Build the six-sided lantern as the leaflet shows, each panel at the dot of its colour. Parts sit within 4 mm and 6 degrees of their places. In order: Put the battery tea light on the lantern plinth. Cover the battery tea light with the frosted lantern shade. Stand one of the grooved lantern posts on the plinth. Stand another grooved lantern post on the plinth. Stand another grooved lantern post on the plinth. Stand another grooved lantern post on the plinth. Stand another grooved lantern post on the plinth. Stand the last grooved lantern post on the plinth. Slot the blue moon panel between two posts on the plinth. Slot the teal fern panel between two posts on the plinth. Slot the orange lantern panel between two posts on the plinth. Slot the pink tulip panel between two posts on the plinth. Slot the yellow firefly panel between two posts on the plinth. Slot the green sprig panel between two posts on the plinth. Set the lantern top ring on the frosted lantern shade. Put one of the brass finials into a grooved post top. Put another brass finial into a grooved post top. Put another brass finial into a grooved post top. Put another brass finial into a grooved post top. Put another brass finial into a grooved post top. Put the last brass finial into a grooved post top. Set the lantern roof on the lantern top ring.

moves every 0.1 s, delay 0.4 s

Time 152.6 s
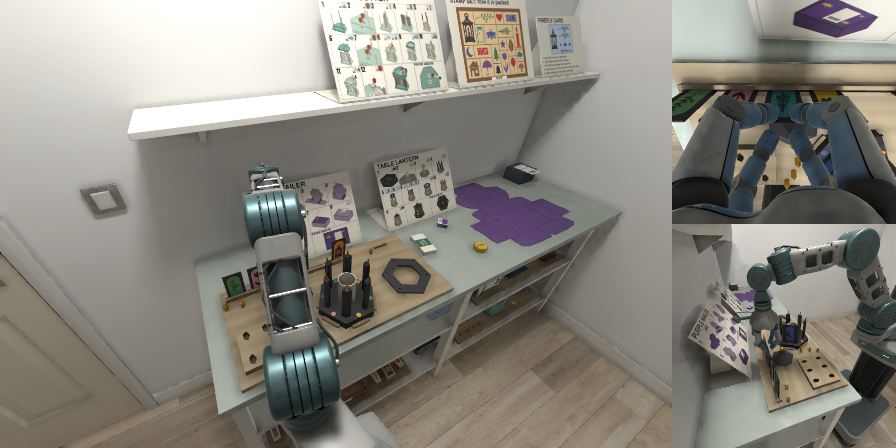C536 R455655417501600499595499469025t500478657i522500658m500522657r478500658e474572349

hold
Rt500505500i494500500m500495500r505500500
hold
Ri494500500r505500500
Rt500505500i494500500m500495500r506500500
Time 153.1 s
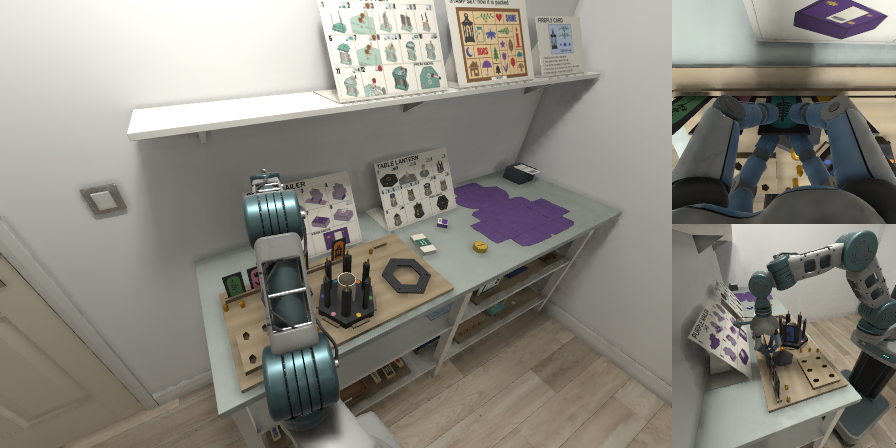C536 R455659417500600500595500469025t500478657i522500658m500522657r478500658e473573350

Rt500505500i494500500m500495500r505500500
Rt500505500i494500500m500495500r506500500
Rt500505500i494500499m500495500r506500499
Rt500501499i496500498m500498499r504500498
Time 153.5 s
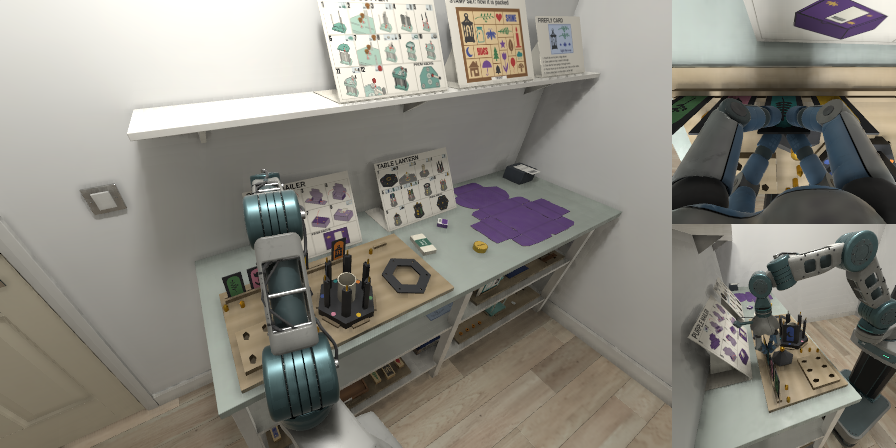C536 R455659417500600500595500469015t500483657i516500658m500517657r484500658e473573350

Rt500505497i491500495m500492496r509500495
Rt500508495i485500491m500487492r514500492
R500495500t500510494i484500490m500485491r516500490
R500487499t500509495m500486492r515500491
R501478497m500487493
R504473494t500508496r514500492
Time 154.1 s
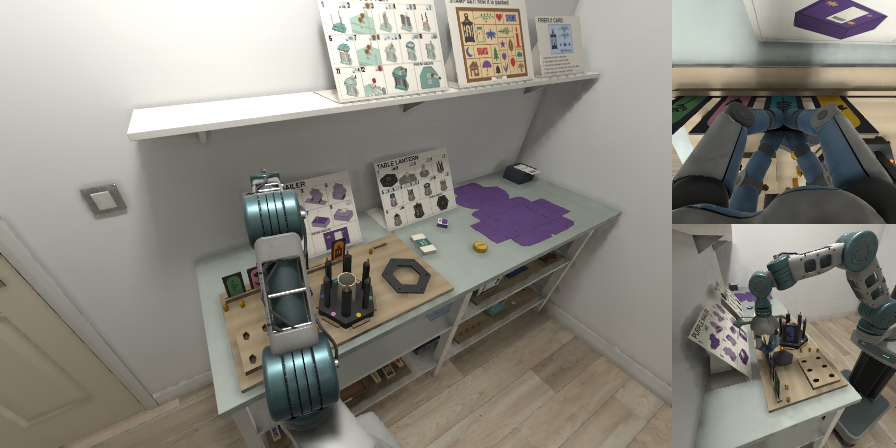C536 R455659417500600500595500469007t500488657i512500658m500513657r487500658e473573350

R511470488500495500500i485500492
R520470480499486500500
R525473479499475500500
R525477485500466500500
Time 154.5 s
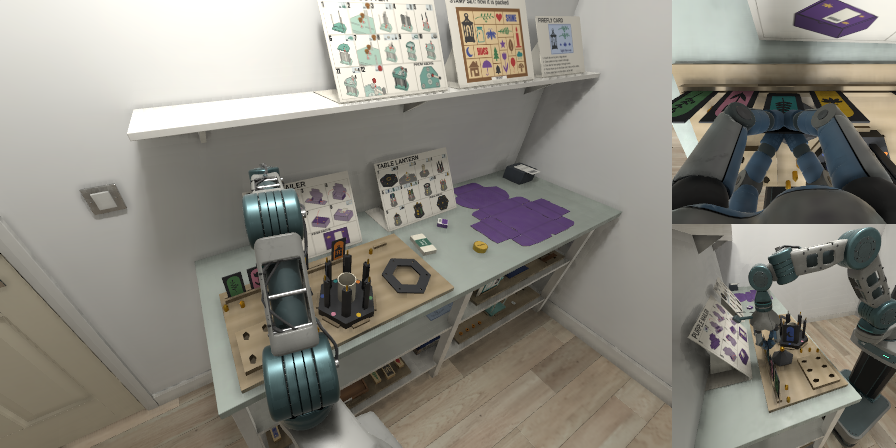C536 R455651416500600501595500469005t500489656i511500657m500512657r488500657e474571347

R524480493499460500500
R523479498499458499500
R522478502499457499500
R521477505500457500500
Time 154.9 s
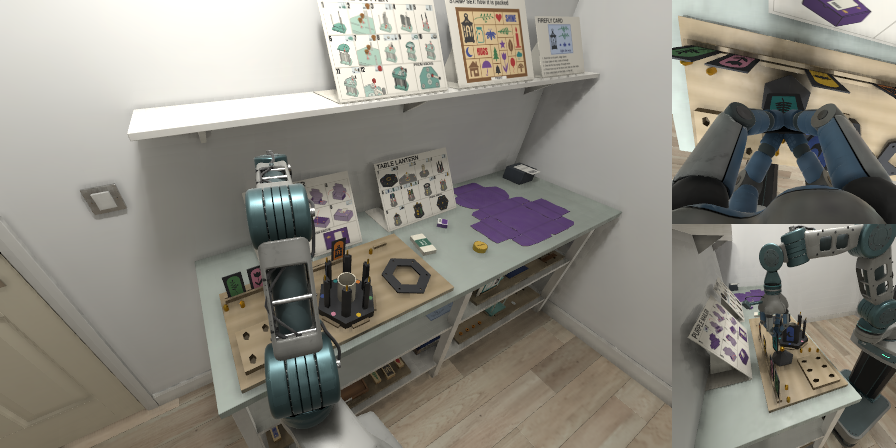C536 R463640409500600501600500495005t500488656i511500657m500512657r488500657e478565340

R520477507500457500500
R519476508499457500500
R517476508499456500500
R517476509500456500500
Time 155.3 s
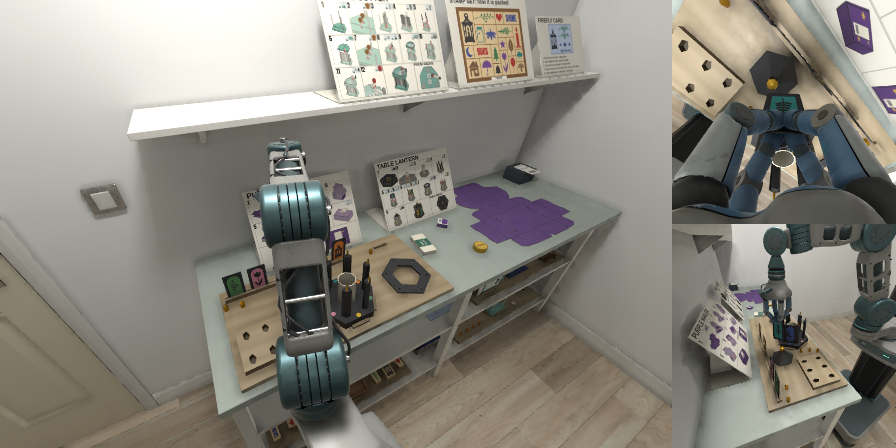C536 R474630408500600500580500560005t500488656i511500657m500512657r488500657e487561337

R518475508500457500500
R517474507500457500500
R517475506499457500500
R516475504499457500500
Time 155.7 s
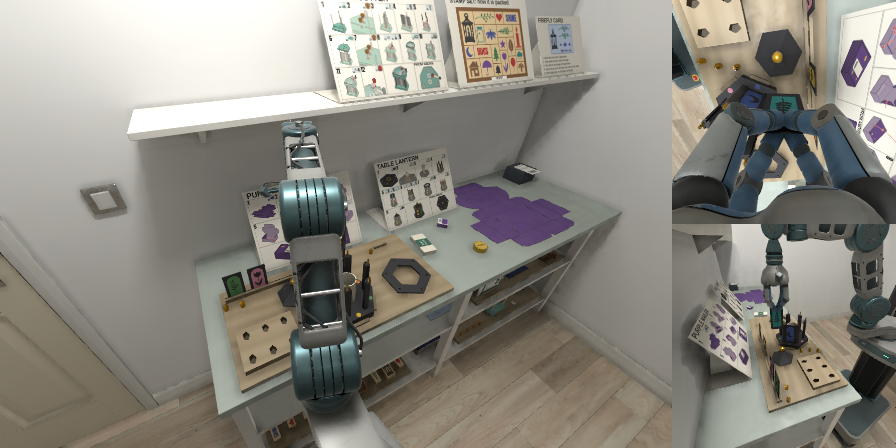C536 R480621411500600500535500594005t500488656i511500657m500512657r488500657e491561339

R518475503500457500500
R519475501500457500500
R520480498500460500500
R519488495500464500500
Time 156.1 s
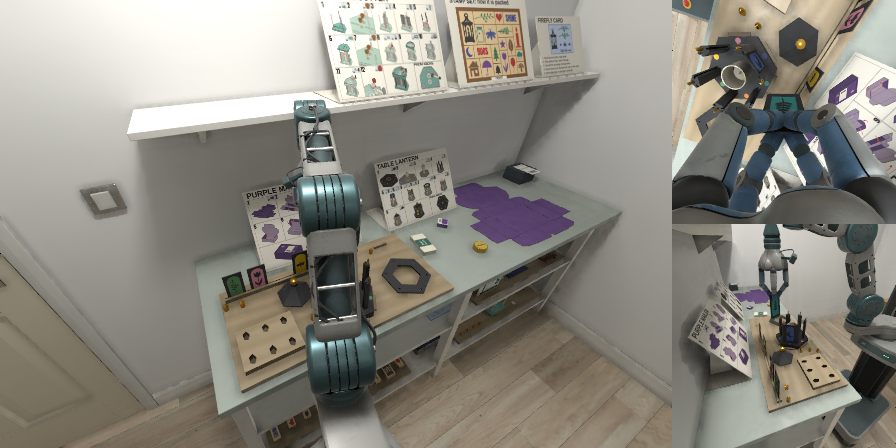C536 R488610414500600500473500596005t500488656i511500657m500512657r488500657e497562344

R517500492500469500500
R515514491499473500500
R511528493499480500500
R507540495500488500500
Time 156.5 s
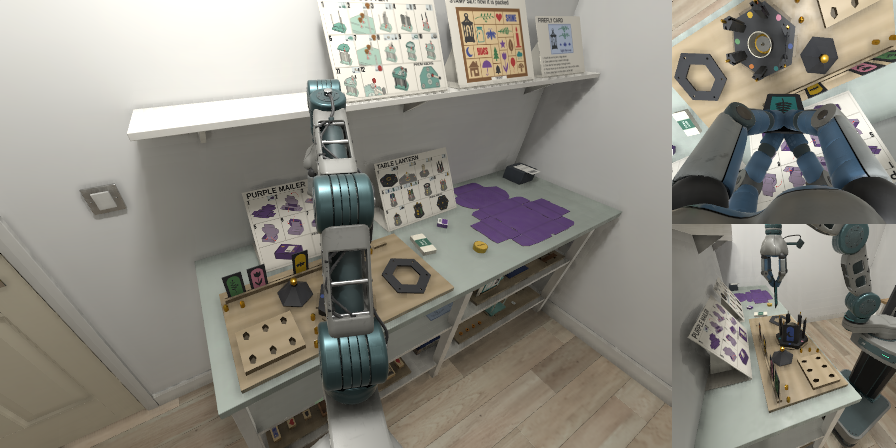C536 R497600413500600500419500559005t500488656i511500657m500512657r488500657e505563347

R502540496
R501530498
R500517500500500500500
R501507500
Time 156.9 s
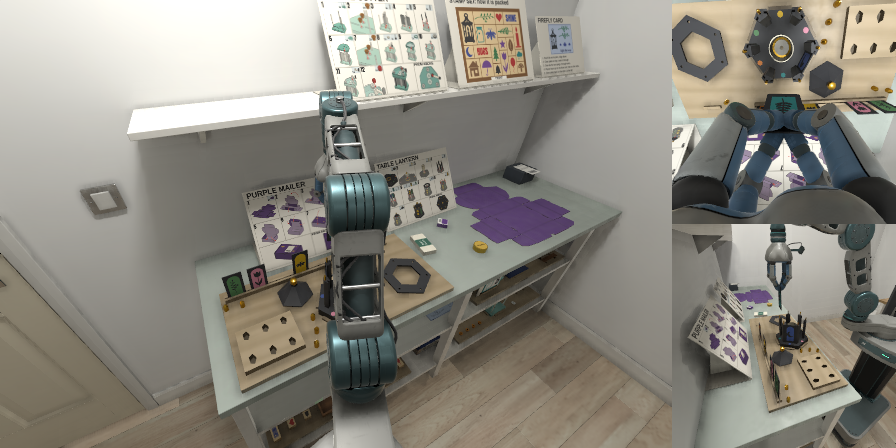C536 R501608411500600499406500533005t500488656i511500657m500512657r488500657e508561342

hold
R500499500
hold
R500502500
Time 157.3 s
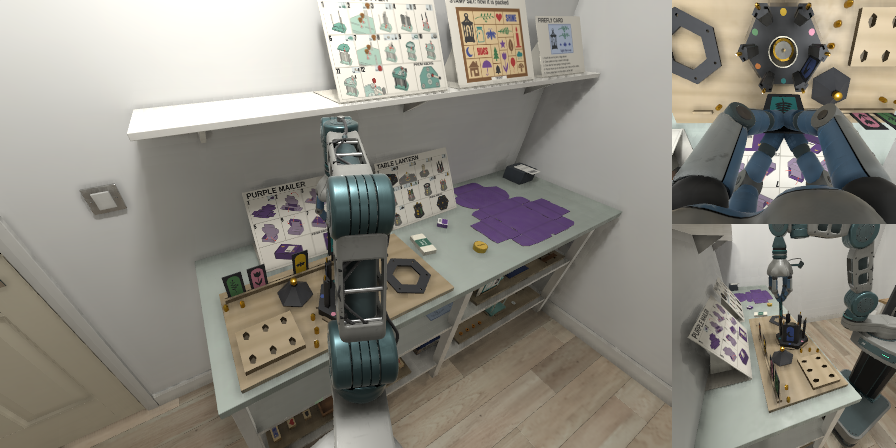C536 R502620410500600499405500531005t500488656i511500657m500512657r488500657e509559338

R500505499500499500500
R500507499500498500500
R500507499500498500500
R500505499
hold
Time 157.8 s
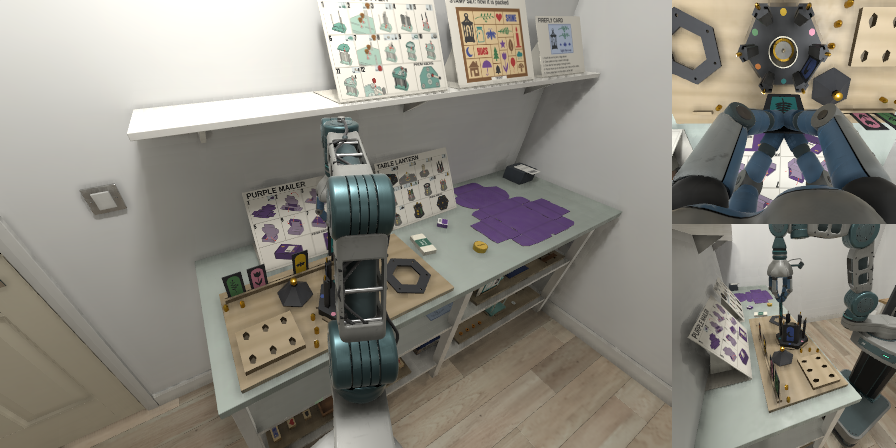C536 R502620410500600500405500531005t500488656i511500657m500512657r488500657e509559338

hold
R500500500i484499491m501487493r514499492
hold
R501501500
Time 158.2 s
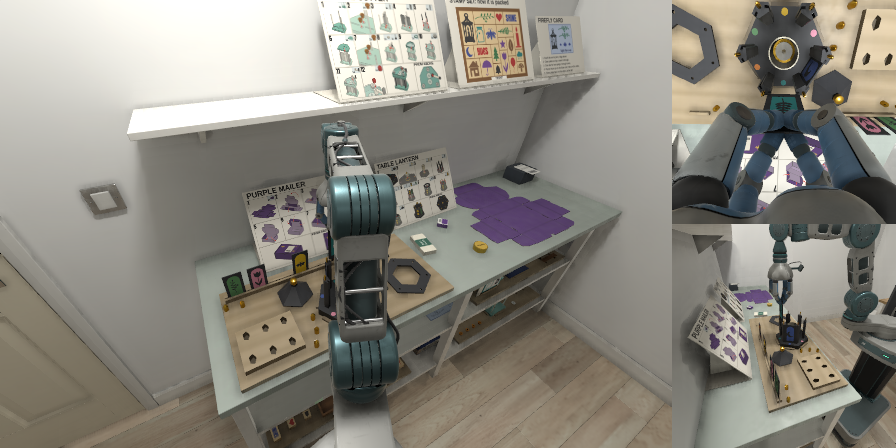C536 R502623409500600500404500529005t500488656i511500657m500512657r488500657e510559338

R501503499
R501504499
R500504500
R500505500
R500505500
R500503500
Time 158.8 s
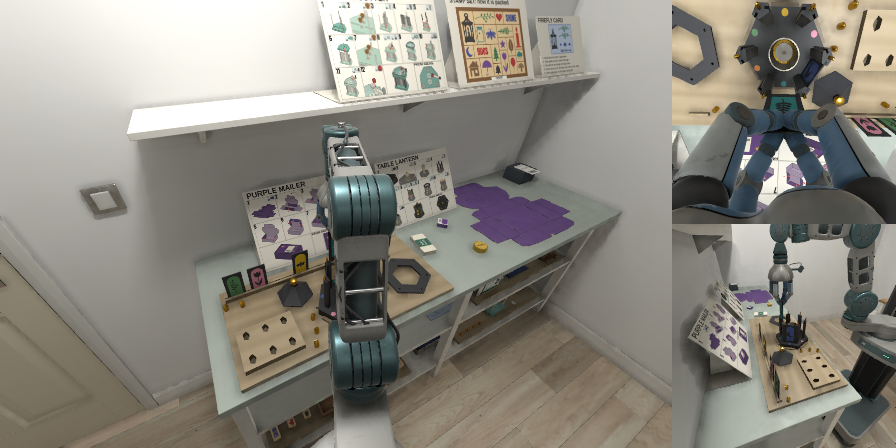C536 R502624409500600500404500529005t500488656i511500657m500512657r488500657e510559338

hold
hold
hold
R501510499
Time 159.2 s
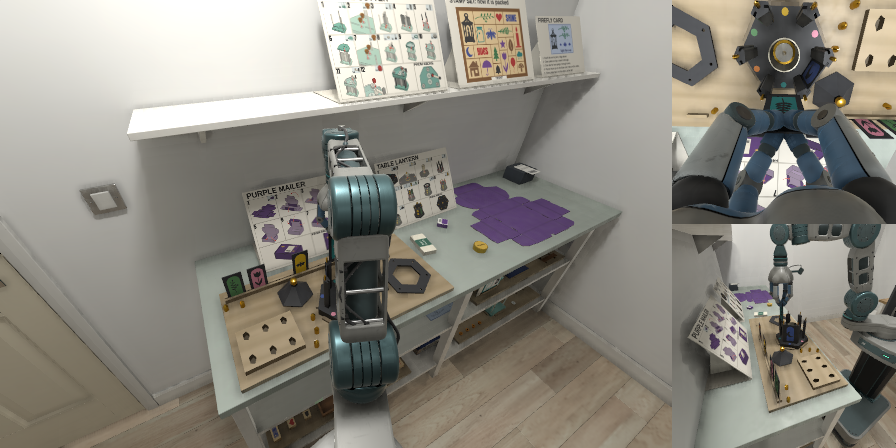C536 R502626409500600500404500529005t500488656i511500657m500512657r488500657e510559338

R501520498i484499491m501487493r514499493
R501527498i484499491m501487493r514499493
R501530499i484499491m501487493r514499492
R500533500i484499491m501487493r514499492
R500532500i484499491m501487493r514499492
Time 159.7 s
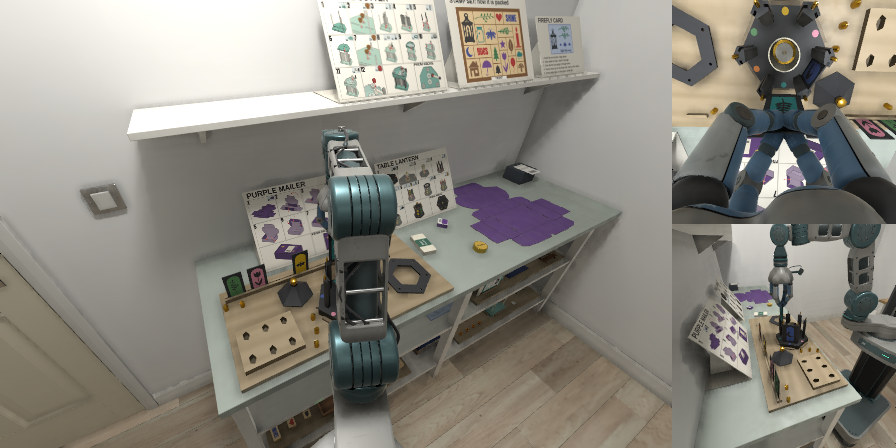C536 R503629409500600500404500529005t500488656i511500657m500512657r488500657e510559338

R500529499i484499491m501487493r514499492
R500525499501499500500i484499491m501487493r514499492
R500520499i484499491m501487493r514499492
R500513500i484499491m501487493r514499492
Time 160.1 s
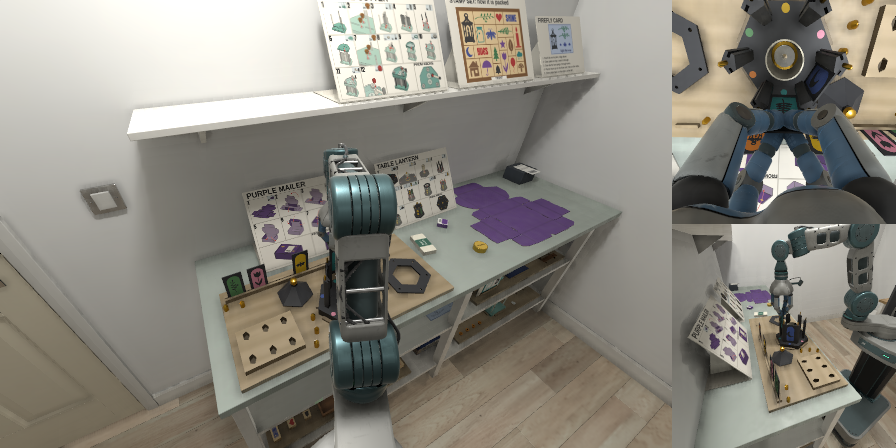C536 R503642409500600499404500529005t500488656i511500657m500512657r488500657e510560340

R500506500i484499491m501487493r514499492
Ri484499491m501487493r514499492
Ri484499491m501487493r514499492
Ri484499491m501487493r514499492
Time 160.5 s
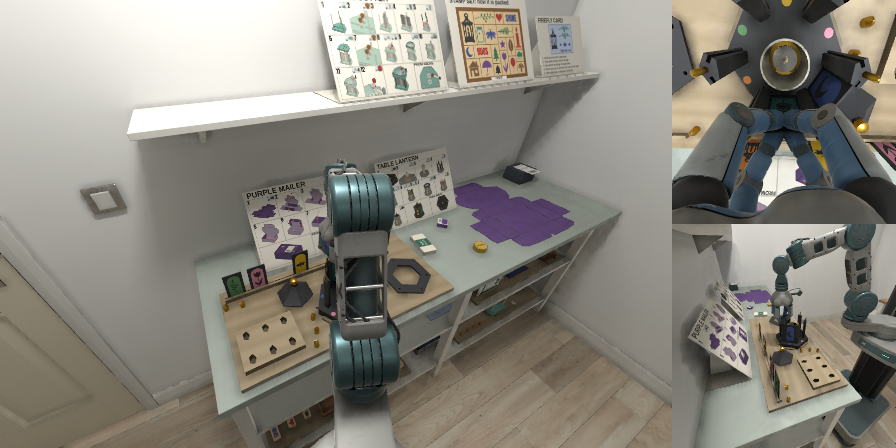C536 R503651409500600500404500528005t500488656i511500657m500512657r488500657e510560341

Rt500506497i488499493m501490494r510499494
R500501500t500502499i496500498m500497498r504500498
Rt500499500i501500500m500501500r499500500
Rt500497500i503500500m500503500r497500500
R500499500t500495500i505500500m500505500r495500500
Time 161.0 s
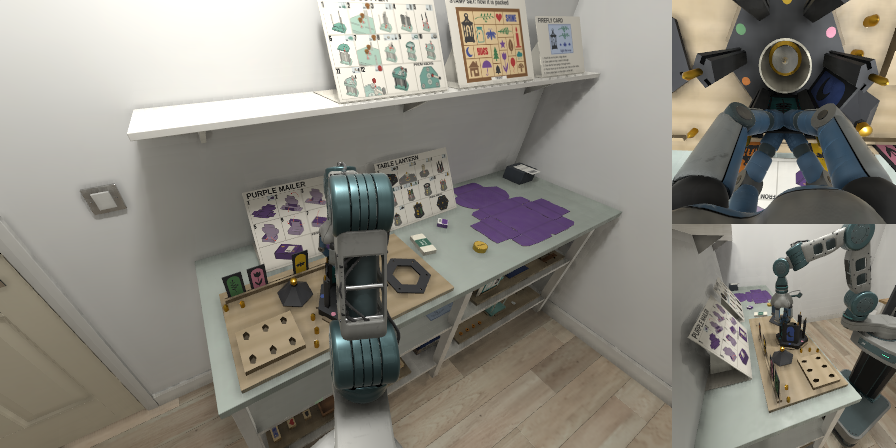C536 R503653409500600500404500528007t500488657i512500658m500513657r487500657e510561342

R500491500t500490500i511500500m500510500r490500500
R500481500500502500500t500491501i510500500m500510501r491500500
R500475502500510500500t500495501i506500500m500505501r494500500
R499475505500519500500r498500500
R499481509500530500500m500499500
R499488513500538500500
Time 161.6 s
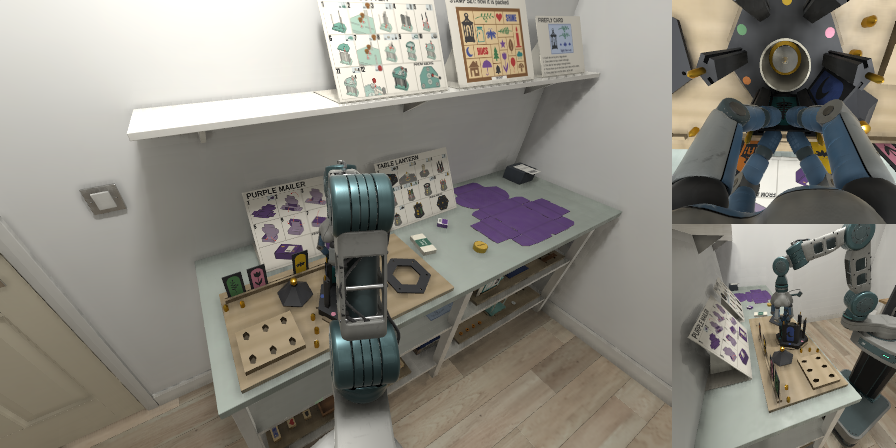C536 R503649409500600500404500529023t500479657i520500658m500521657r479500657e510560340

R500495516500542500500
R500499518500543500500
R500501518500544500500
R501502518500544500500
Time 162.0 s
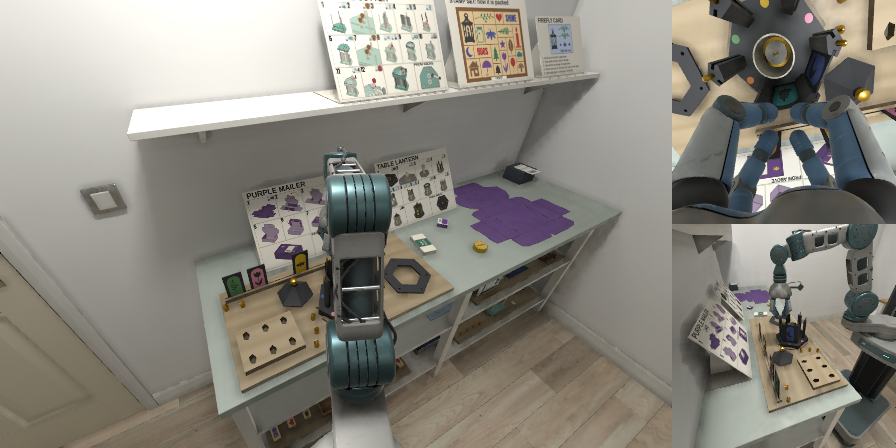C536 R502640412500600500424500565026t500478658i523500658m500523657r477500657e508560341

R501503518500543500500
R501504518500543500500
R501505517500544500500
R500505517501544500500
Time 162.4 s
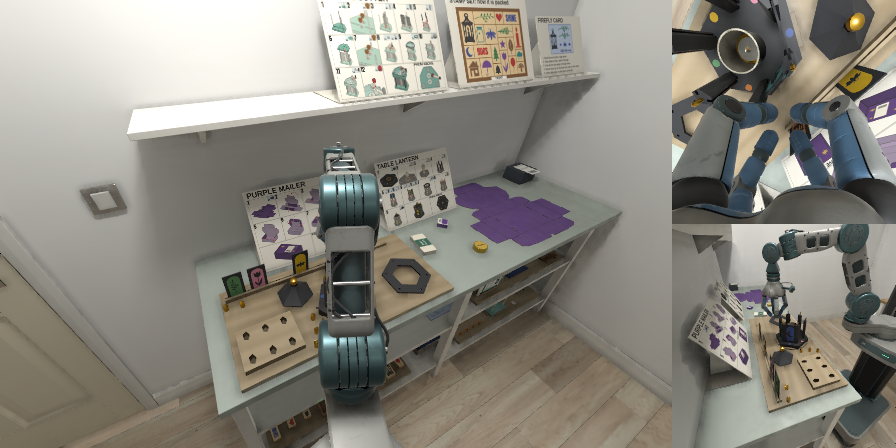C536 R503640419500600500470500595026t500478658i523500658m500523657r477500657e506563347

R501504518501543500500
R501504517501543500500
R501506517500543500500
R500506517500543499500
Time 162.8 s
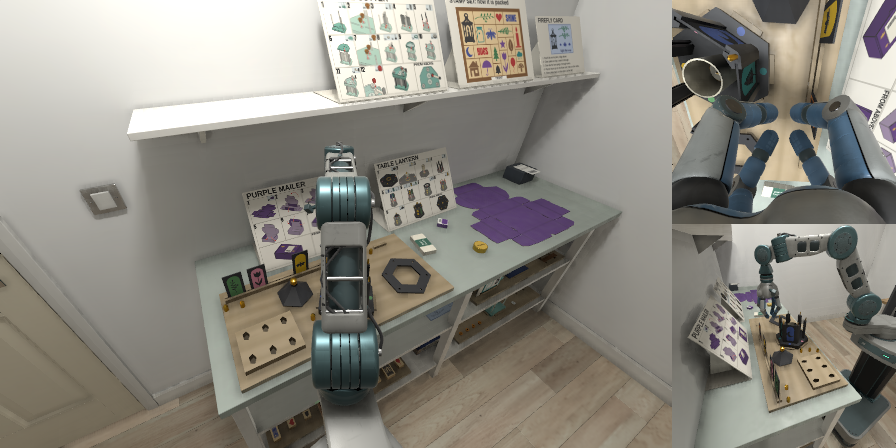C536 R503642426500600499534501594026t500478658i523500658m500523657r477500657e504568354

R501507517500544499500
R501508516501544500500
R501510515501542500500
R500513513501539500500
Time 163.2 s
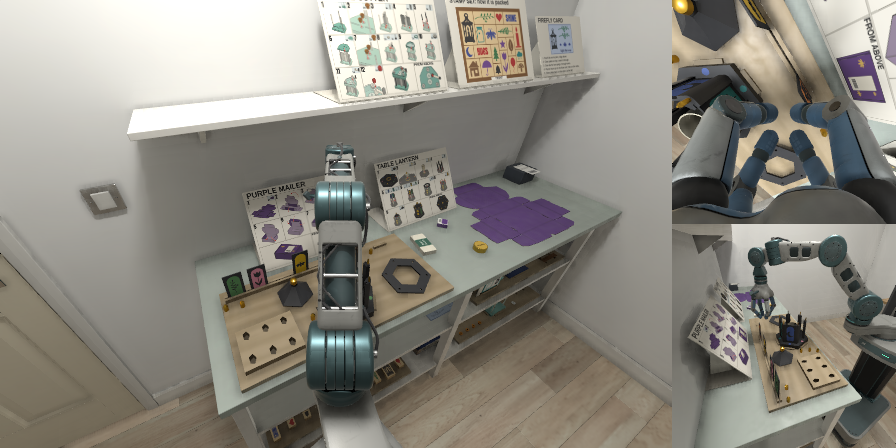C536 R504644433500600499583501556026t500478658i523500658m500523657r477500657e503574361

R500518509501532500500
R500522506501522500500
R500522503500511500500
R500519501
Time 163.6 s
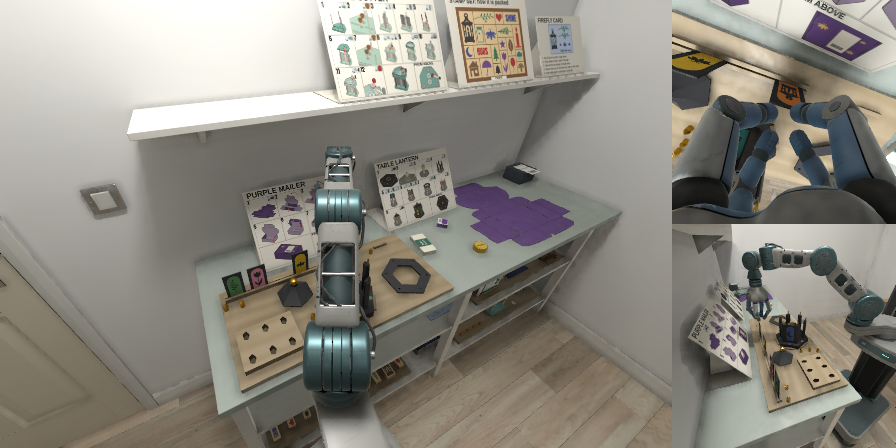C536 R504648440500600499600500496026t500478658i523500658m500523657r477500657e502581368

R500511500
R500504499501500500500
R500500500
hold
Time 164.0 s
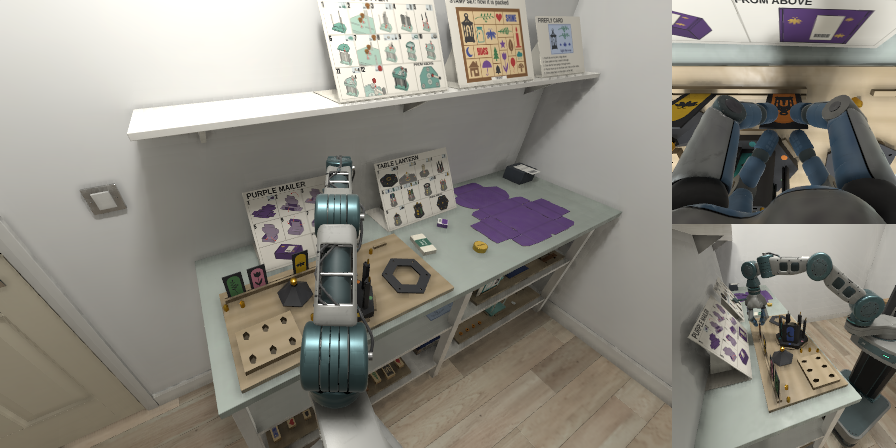C536 R504658442500600499595500469026t500478658i523500658m500523657r477500657e502586371

Rt500505500i495500500m500495500r504500500
hold
Rt500506500i495500500m500495500r504500500
Rt500506500i495500500m500495500r505500500
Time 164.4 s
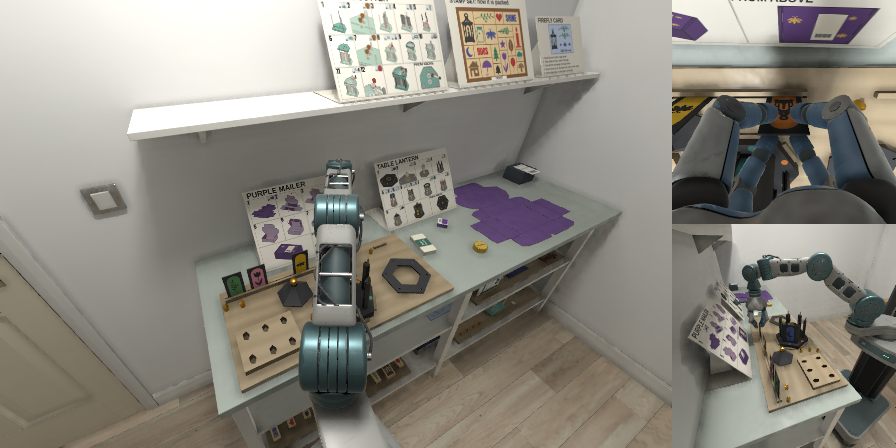C536 R504659442500600500595500469026t500478658i523500658m500523657r477500657e502586370

Rt500506500i495500500m500495500
Rt500506500i495500500m500495500r505500500
Rt500506500i495500500m500495500r505500500
Rt500501500i495500500m500499500r505500500
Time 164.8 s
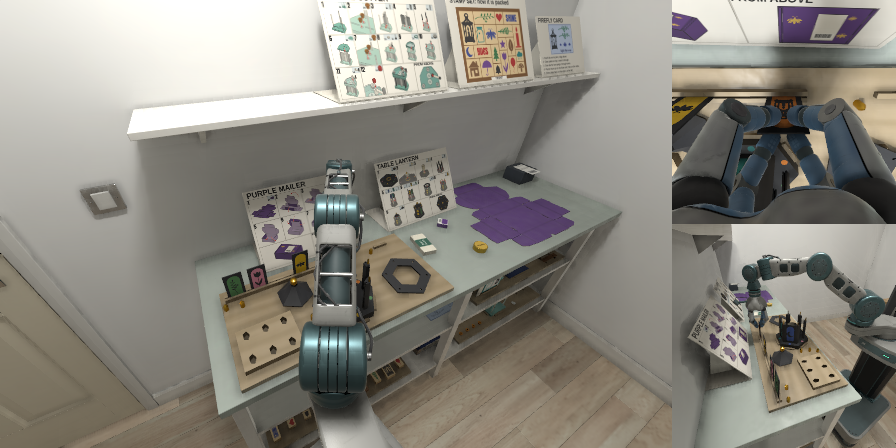C536 R504659442500600500595500469016t500483658i518500658m500518657r481500657e502586370

Rt500500499i494500500r499500500
Rt500506497i494500497m500493497r506500497
Rt500510495i489500493m500487493r511500493
Rt500513494i485500490m500482491r517500491
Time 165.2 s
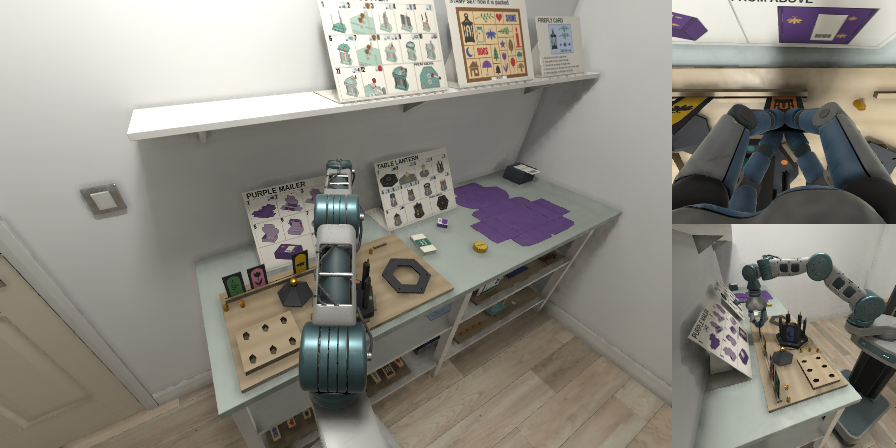C536 R504659442500600500595500469007t500488659i513500658m500514658r485500658e502586370

R500498500
R500492500m500484491r515500492
R500484499500499500500t500511494r514500492
R502476497500496500500
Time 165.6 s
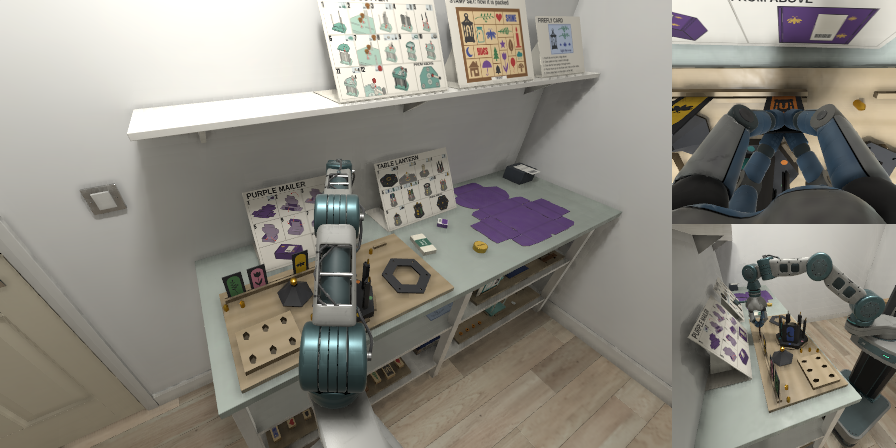C536 R504659442500600500595500469004t500489658i511500658m500513658r486500657e502586370

R506472495500490500500
R512474490500480500500
R516477485499470500500
R518479480499463500500
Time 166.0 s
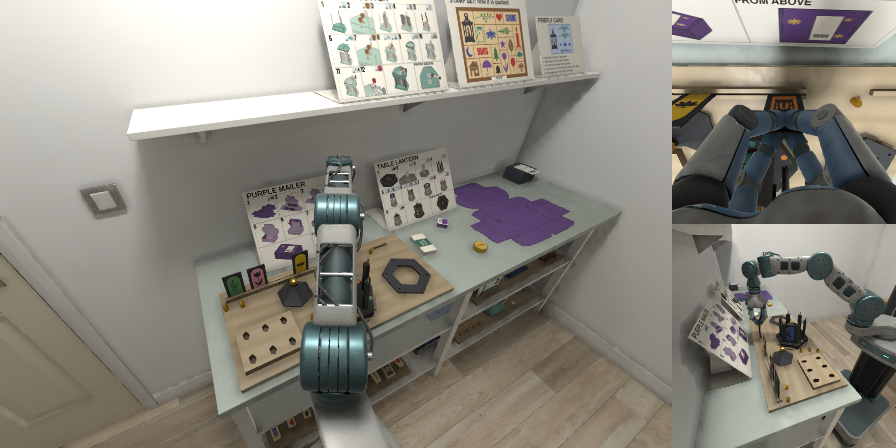C536 R504653442500600500596500471003t500490658i511500658m500512657r487500657e502584369

R517479479500460500500
R515478478500459500500
R513476478499459500500
R510474479499459500500
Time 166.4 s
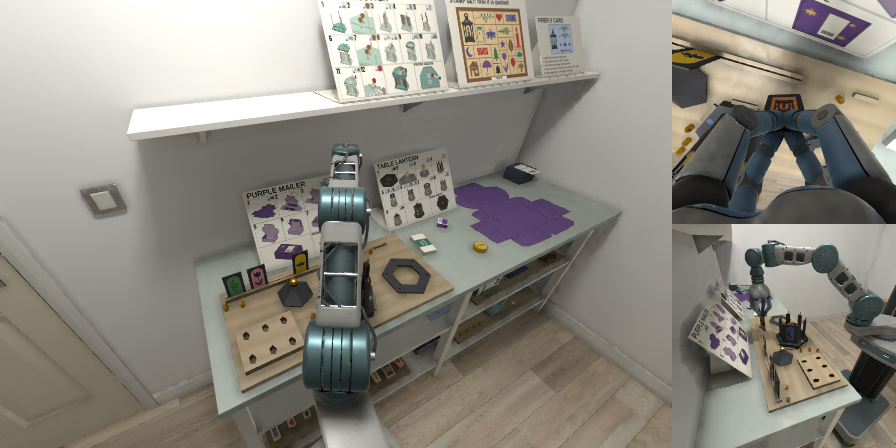C536 R510643436500600500599500511003t500490658i511500657m500512657r487500657e505577364

R507473480499458500500
R505471480500458500500
R503471480500459500500
R502472480499460500500
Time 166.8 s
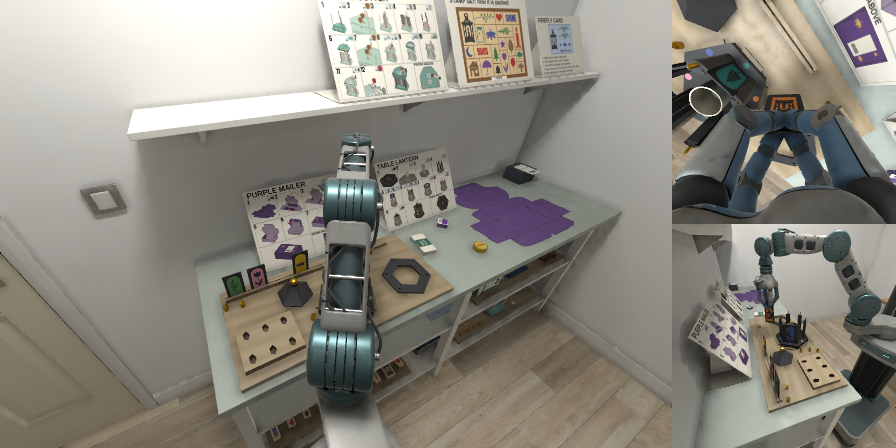C536 R515634428500600500580500560003t500490658i511500657m500512657r487500657e508570357

R502473480499461499500
R502478481499466500500
R502485481499473500500
R502498484499482501500
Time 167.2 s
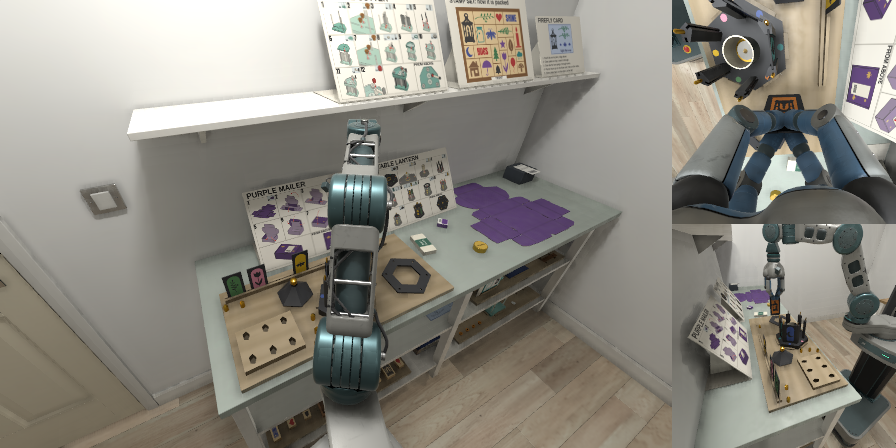C536 R517622419500600501532499595003t500490658i511500657m500512657r487500657e510564348

R502508489500489501500
R502515494
R501515498500498500500
R500510500
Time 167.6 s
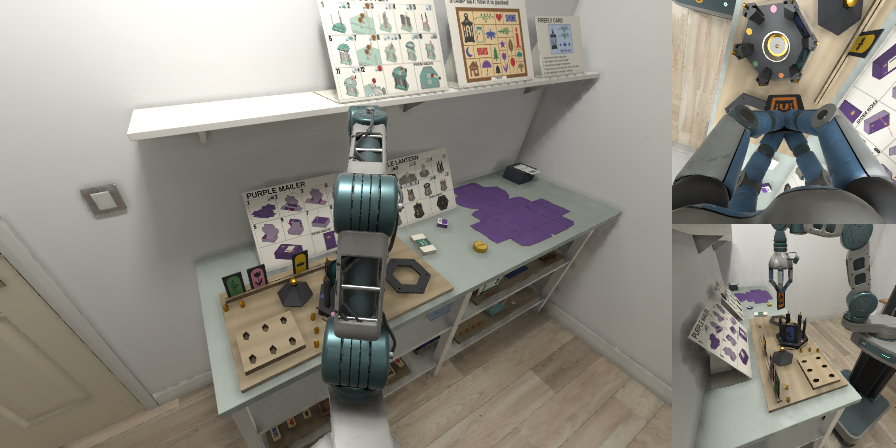C536 R518613411501600500486500599003t500490658i511500657m500512657r487500657e512560341

hold
hold
hold
R499503499499501500500i485500491m500486492r513500493
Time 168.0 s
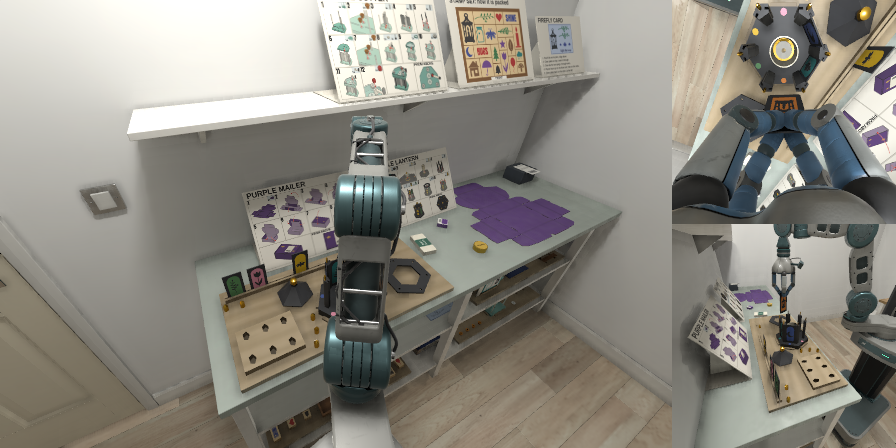C536 R519619409500600500479500598003t500490658i511500657m500512657r487500657e512559337

R499507498500502500500
R499508497500503500500
R499506497500503500500
hold
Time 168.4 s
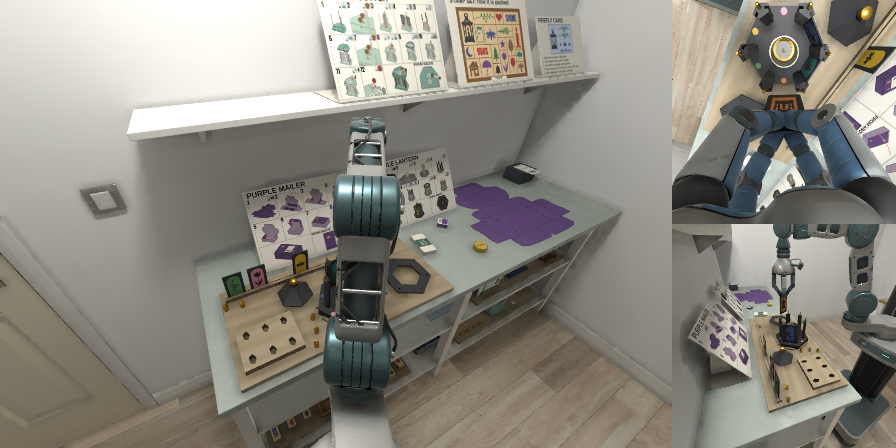C536 R519620409500600500479500598003t500490658i511500657m500512657r487500657e512559337

R500502499
hold
R500500500
hold
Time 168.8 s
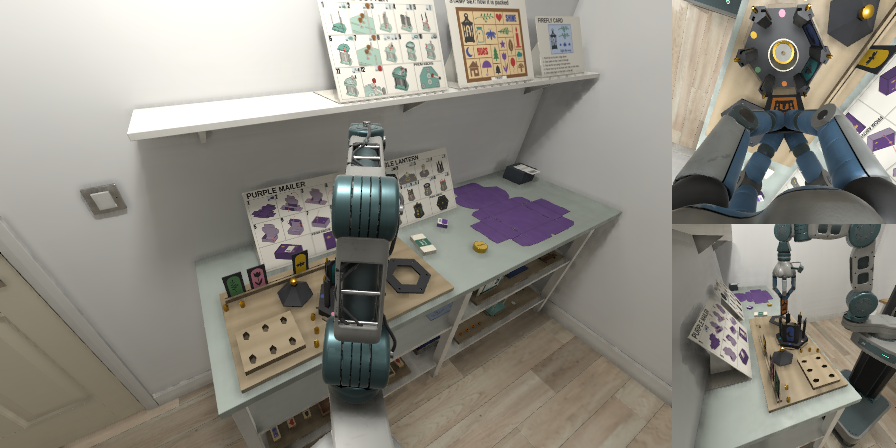C536 R518623408500600500483500599003t500490658i511500657m500512657r487500657e511559336

hold
R500500500
R500502501
R500504501
R500505500
R500504500
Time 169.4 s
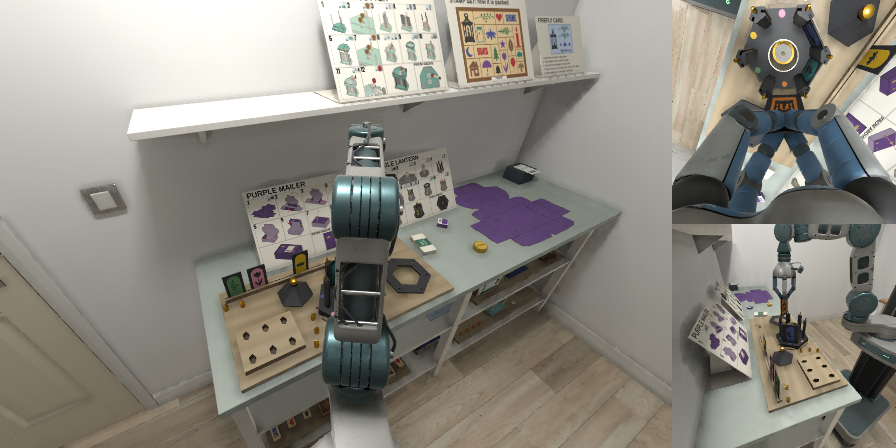C536 R518623408500600500483500599003t500490658i511500657m500512657r487500657e511559336

R500504500
R500504500
hold
hold
